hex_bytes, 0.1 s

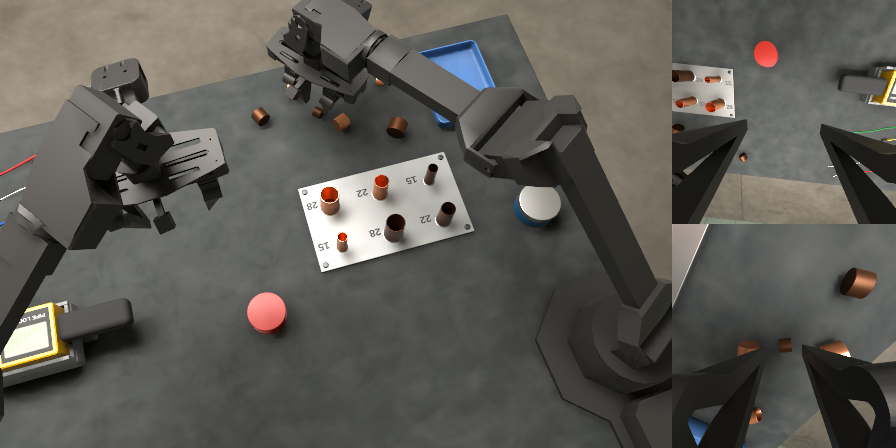R -29 811 514, 0 100 1, -83 -1 56, 32. L -179 621 255, 3 100 2, -95 4 -31, 66. Camera 859, 0 93 36, 100 0 0

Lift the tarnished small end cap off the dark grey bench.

7EB8088038017FE7CC8D1800800800800800800000
